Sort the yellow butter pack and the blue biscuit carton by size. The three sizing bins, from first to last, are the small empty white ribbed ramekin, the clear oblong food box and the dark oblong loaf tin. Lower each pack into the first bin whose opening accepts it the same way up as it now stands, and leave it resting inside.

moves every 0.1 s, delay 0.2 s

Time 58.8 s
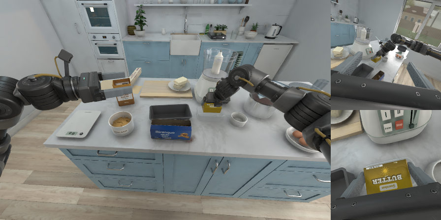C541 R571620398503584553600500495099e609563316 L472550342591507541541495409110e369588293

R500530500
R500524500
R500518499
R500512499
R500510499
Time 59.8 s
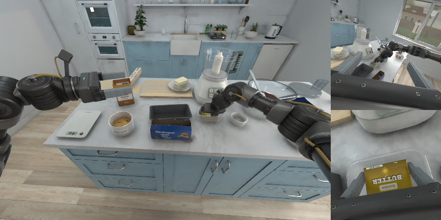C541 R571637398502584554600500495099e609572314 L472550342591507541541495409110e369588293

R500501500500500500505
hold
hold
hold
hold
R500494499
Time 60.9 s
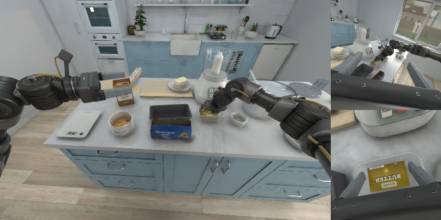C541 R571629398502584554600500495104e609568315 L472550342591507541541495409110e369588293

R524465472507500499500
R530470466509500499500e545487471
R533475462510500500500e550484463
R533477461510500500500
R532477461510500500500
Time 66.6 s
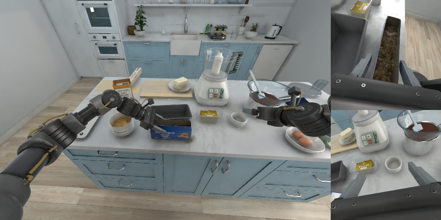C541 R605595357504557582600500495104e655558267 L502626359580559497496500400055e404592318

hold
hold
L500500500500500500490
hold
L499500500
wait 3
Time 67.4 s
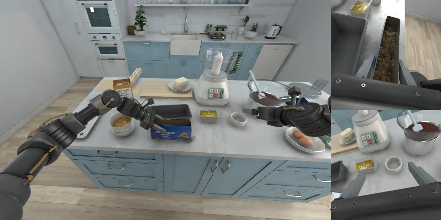C541 R605595357504557582600500495104e655558267 L502626359580559496496500400053e404592318

hold
L500491500
L500480500
L500465501
L500457502
L500450510500499499500
L500450519500498500500
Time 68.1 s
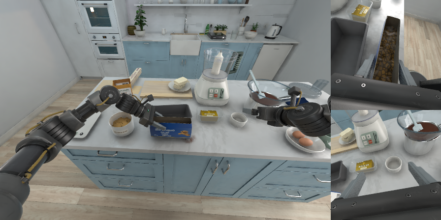C542 R605595357504557582600500495104e655558267 L502619359580560496496500400053e403589319

L500462535500496500500e511460515
L501478548501495500500
L499493554501494499500
L499503551500494499500
L499511543500494500500
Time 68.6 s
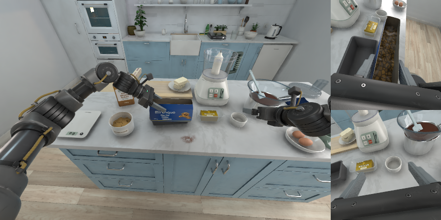C541 R605595357504557582600500495104e655558267 L502599375580560501501500400053e411569327

L500513533501495500500
L500510518
hold
hold
hold
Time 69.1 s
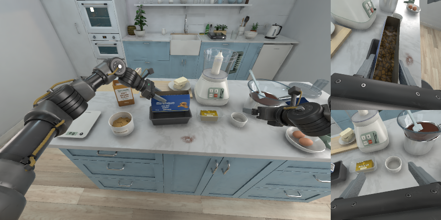C542 R605595357504557582600500495104e655558267 L501603391580559506508500400053e420564330

hold
L500514500498500500500
L501529499497500499500
L501538499
L500536500
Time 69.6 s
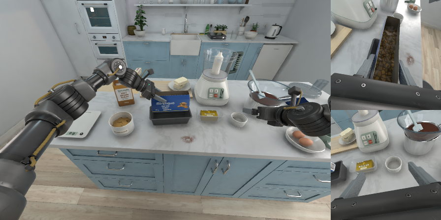C541 R605595357504557582600500495104e655558267 L501607391580560506508499400053e422567330

L499529500
L499522499
L500516499
L500512499
hold
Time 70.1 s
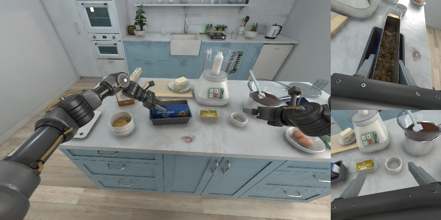C541 R605595357504557582600500495104e655558267 L501622391581559505508498400053e423574329

L500506500
hold
hold
hold
L500502500500500501514
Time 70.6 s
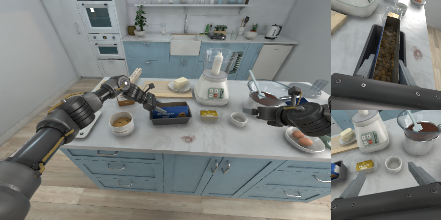C541 R605595357504557582600500495104e655558268 L501623391581558506508498400054e423575329

L500500500500500500526
R500500501
L500499500
hold
L499498499
L494492499
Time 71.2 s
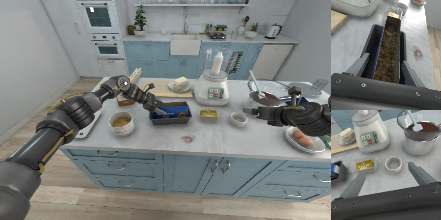C542 R605595357504557582600500495104e655558267 L501623391581558506508498400080e423575329

L489483499
L483473499
L478468497
L471466493500499500500
L464468488500497500500
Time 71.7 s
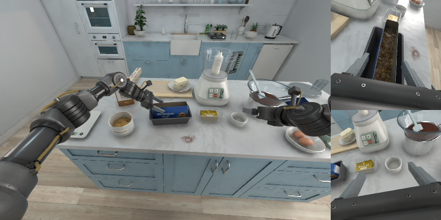C541 R605595357504557582600500495104e655558267 L496615391581558506508498400080e416571328

L457476482500495500500e450507481
L453484477500494499500
L452488475501493499500
L453488474501493500500
L453488473500494500500
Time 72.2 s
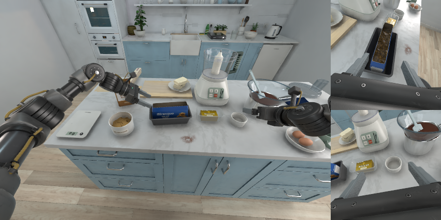C541 R605595357504557582600500495104e655558267 L477603383581558512516499401080e391573318

L453488474500494500500
L455490475500494499500
L457490476500494499500
L462491479500495499500
L469492483500496500500
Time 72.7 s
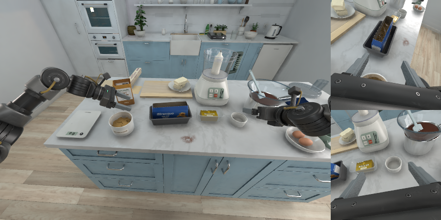C541 R605595357504557582600500495104e655558267 L454597370579558523528500404080e369574300

L481495490
L493498496
L500500500500500500500
hold
L500500500
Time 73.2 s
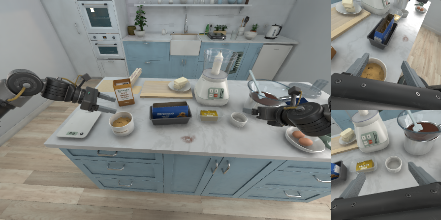C541 R605595357504557582600500495104e655558268 L443595364577557527532500405080e363573293

hold
hold
hold
hold
hold
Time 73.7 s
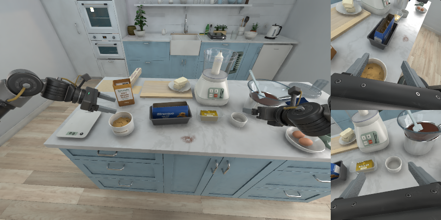C541 R605595357504557582600500495104e655558268 L443595364577557527533500406080e363573293

hold
hold
hold
hold
hold
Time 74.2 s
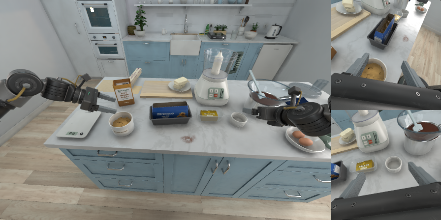C541 R605595357504557582600500495104e655558268 L443595364577557527533500406080e363573292

hold
hold
hold
hold
hold
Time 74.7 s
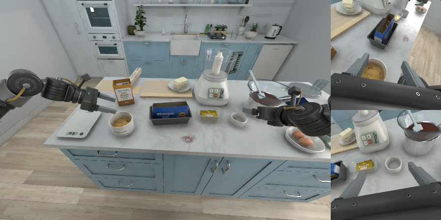C541 R605595357504557582600500495104e655558267 L443595364577557527533500406080e363573292

done
